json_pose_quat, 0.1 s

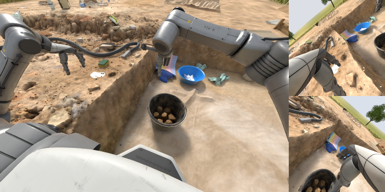R 622 108 605, 0 0 -100, 100 0 0, 104, tips 9 -10 133, 25 112 135, 7 113 135, -11 113 131. L 432 546 635, 0 0 -100, -100 0 0, 84, tips 9 5 134, 29 -82 139, 6 -108 135, -11 -108 131. Camera 125 29 950, 59 22 -77, 35 -94 0
{"right": {"position": [0.622, 0.108, 0.605], "rotation": [0.000, -0.707, -0.707, 0.001], "gripper": 0.104, "thumb": [0.009, -0.010, 0.133], "index": [0.025, 0.112, 0.135], "middle": [0.007, 0.113, 0.135], "ring": [-0.011, 0.113, 0.131]}, "left": {"position": [0.432, 0.546, 0.635], "rotation": [0.001, 0.707, -0.707, 0.000], "gripper": 0.084, "thumb": [0.009, 0.005, 0.134], "index": [0.029, -0.082, 0.139], "middle": [0.006, -0.108, 0.135], "ring": [-0.011, -0.108, 0.131]}}

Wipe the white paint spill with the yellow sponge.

{"right": {"position": [0.622, 0.107, 0.605]}, "left": {"position": [0.432, 0.545, 0.635], "gripper": 0.076, "thumb": [0.010, 0.005, 0.134], "index": [0.026, -0.065, 0.137]}}
